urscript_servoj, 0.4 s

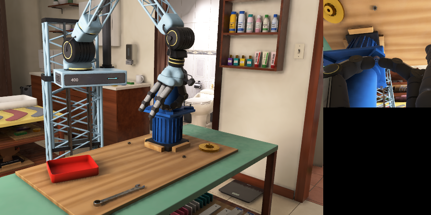R joints -16 41 -2 92 4 57 94, 717 174 995, -18 -2 -98, 13 -99 -1, 6, tips 0 -17 157, 30 108 169, 0 12 160, -30 113 166. Torso joints 564. Base. Camera 1687 -441 1240, -84 50 -21, 51 86 2
servoj([-0.2725, 0.7222, -0.0372, 1.6009, 0.0617, 0.9984, 1.6426])
rq_move(245)
set_thumb([0.000, -0.017, 0.157])
set_index([0.030, 0.108, 0.169])
set_middle([0.000, 0.012, 0.160])
set_ring([-0.030, 0.113, 0.166])
set_torso([0.564])
set_base([0.000, 0.000, 0.0000])

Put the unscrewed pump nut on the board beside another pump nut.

servoj([-0.2727, 0.7168, -0.0360, 1.5984, 0.0575, 1.0066, 1.6325])
rq_move(255)
set_thumb([0.000, -0.009, 0.154])
set_index([0.030, 0.103, 0.172])
set_middle([0.000, 0.001, 0.154])
set_ring([-0.030, 0.103, 0.173])
